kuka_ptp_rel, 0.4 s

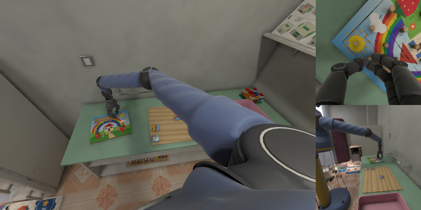R joints 76 10 -103 46 -69 0 6, 959 -83 35, 1 0 -100, -53 85 -1, 1, tips 0 -12 176, 15 17 178, -15 6 176. Torso joints 823. Base. Head -31 45. Camera 129 -45 900, 60 -36 -71, -51 -86 0

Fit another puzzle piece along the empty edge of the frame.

PTP_REL {A1 0.01, A2 0.03, A3 0.01, A4 0.06, A5 0.00, A6 -0.02, A7 0.02}
GRIP(42.4)
SET_thumb({thumb_x 0.0, thumb_y -20.8, thumb_z -0.6})
SET_index({index_x 0.0, index_y 18.4, index_z -0.6})
SET_middle({middle_x 0.0, middle_y 17.0, middle_z 1.5})
